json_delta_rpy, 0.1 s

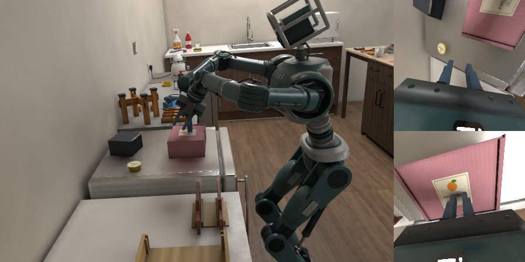R 507 -2 143, 0 1 -100, -1 -100 -1, 15. L 530 169 224, 53 -2 -85, -85 1 -53, 30. Base. Camera 378 1437 671, 6 -93 -35, -100 -4 -7

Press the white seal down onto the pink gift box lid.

{"right": {"position": {"x": 0.4, "y": 10.1, "z": 1.9}}, "left": {"position": {"x": 0.9, "y": 1.1, "z": 0.9}, "rotation": {"roll": 0.0, "pitch": 0.6, "yaw": 0.0}}}
